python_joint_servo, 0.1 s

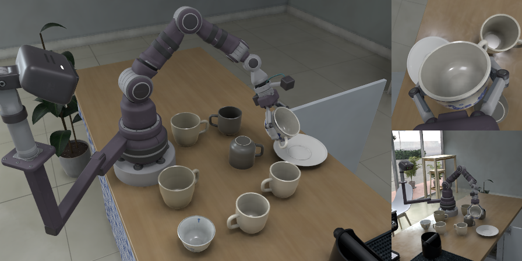R joints -49 40 -19 95 16 24 -138, 343 129 121, 54 -15 -83, -25 -97 1, 80. Camera 395 -651 654, -29 76 -58, 94 35 -1
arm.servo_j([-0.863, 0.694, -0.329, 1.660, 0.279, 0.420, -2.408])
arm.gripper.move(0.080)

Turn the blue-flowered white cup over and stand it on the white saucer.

arm.servo_j([-0.937, 1.053, -0.326, 1.360, 0.411, 0.290, -2.299])
arm.gripper.move(0.074)
